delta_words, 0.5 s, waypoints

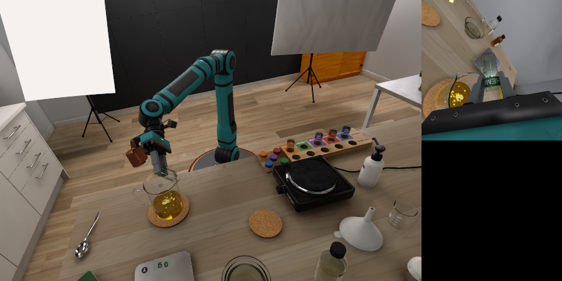R -216 483 523, 20 47 -86, -27 -82 -51, 31. Base. Camera 1603, -7 59 81, 99 12 0

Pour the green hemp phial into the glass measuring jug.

R right 27 down 3 away 14 tipnear 9 ccw 22 tipleft 39 close 31 B500500500
